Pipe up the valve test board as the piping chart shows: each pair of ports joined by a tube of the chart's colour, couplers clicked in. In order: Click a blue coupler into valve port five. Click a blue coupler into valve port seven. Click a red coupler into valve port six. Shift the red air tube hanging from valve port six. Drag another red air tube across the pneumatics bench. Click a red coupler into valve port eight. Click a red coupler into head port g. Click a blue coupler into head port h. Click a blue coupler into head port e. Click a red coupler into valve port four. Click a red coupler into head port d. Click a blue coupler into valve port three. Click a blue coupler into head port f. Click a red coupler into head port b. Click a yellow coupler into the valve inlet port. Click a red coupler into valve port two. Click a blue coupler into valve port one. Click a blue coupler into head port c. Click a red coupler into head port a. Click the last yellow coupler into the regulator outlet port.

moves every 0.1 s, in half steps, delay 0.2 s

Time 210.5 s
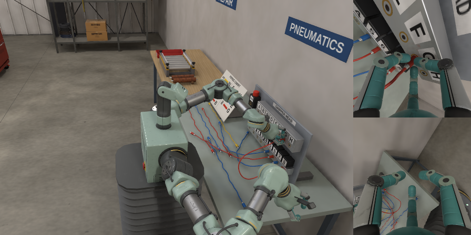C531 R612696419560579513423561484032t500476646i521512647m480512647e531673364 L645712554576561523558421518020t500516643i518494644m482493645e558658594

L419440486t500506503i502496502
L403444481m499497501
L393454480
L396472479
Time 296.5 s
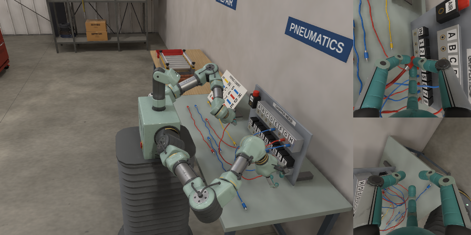C531 R605696458560579513423561483032t500476646i521512647m480512647e524673403 L590710596556560557542420543009t500510642i513495644m487495644e549650628

L585464459501552496500m518503491
L597482469501552496500
L607508486501550496500
L615536506501550496500t500499499
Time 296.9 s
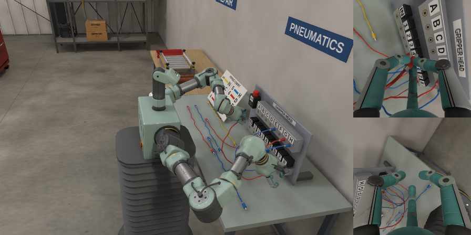C531 R605696458560579513423561483032t500476646i521512647m480512647e524673403 L603704588570560539552420529009t500510642i513495644m487495644e550662634

L616550523501542496500e486672540
L610550529501530496500t500499500e487628521
L596538529m518504490
L573526520501508496500
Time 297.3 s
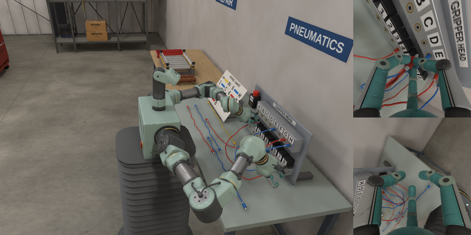C531 R605696458560579513423561483032t500476646i521512647m480512647e524673403 L622710589577559522557420517009t500510642i513495644m487495644e550687640

L551514511
hold
L510502503
hold
